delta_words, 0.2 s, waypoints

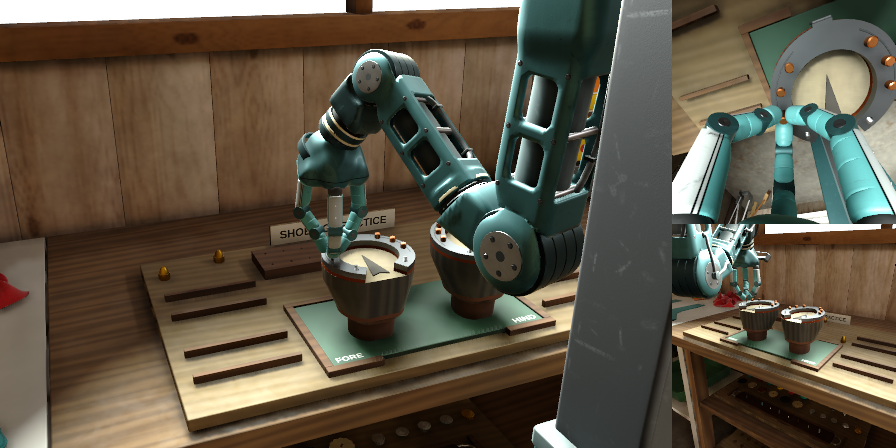R -3 380 852, 0 100 0, 90 0 -43, 5, tips 0 -11 152, 9 5 152, -9 5 152. Base. Camera 1417, 0 38 92, 100 0 0

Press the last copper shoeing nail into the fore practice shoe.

R left 1 up 1 away 1 open 2t500498500i501501500m499501500 B500500500
